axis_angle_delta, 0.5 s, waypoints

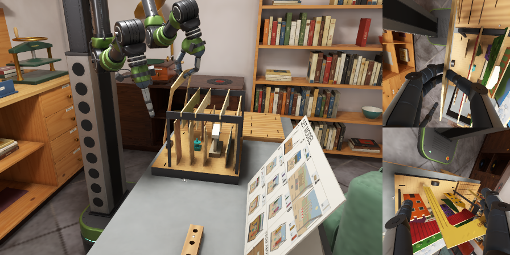R 316 -378 249, -1 56 -83, -36 77 53, 126, tips 0 -75 146, 12 74 147, -12 74 146. L 403 -210 300, -34 3 -94, 94 1 -34, 0, tips 0 6 144, 12 -8 146, -12 -8 146. Base. Camera 668 -1304 529, -20 91 -38, 98 21 0

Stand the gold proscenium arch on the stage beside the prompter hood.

right position: 0.0 0.0 0.0; gripper: 12.6; thumb: 0.0 0.0 0.0; index: 0.0 0.0 0.0; middle: 0.0 0.0 0.0
left position: -2.1 -7.3 -2.7; rotation: -0.12 -0.99 0.02 10.7; thumb: 0.0 -2.5 -1.5; index: 0.0 2.4 -1.3; middle: 0.0 2.1 -1.1
base: 0.0 0.0 0.0
